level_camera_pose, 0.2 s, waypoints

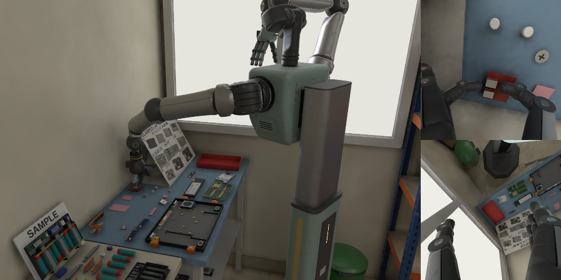R 256 186 1605, 0 100 0, -70 0 -71, 126, tips 0 -75 145, 23 74 147, 0 74 147, -23 74 147. L -347 773 1504, 1 100 7, -12 7 -99, 26, tips 0 23 129, 23 -99 132, 0 -21 130, -23 -103 129. Base. Camera 790, 0 34 94, 100 0 0
R564546651500600500430500429126t500500500i500500500m500500500r500500500 L413693626501600507488507401026t500500500i500500500m500500500r500500500 B500500500

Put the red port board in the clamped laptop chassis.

R564547651 L413693626501600507488507401019t500495500i500497497m500504500
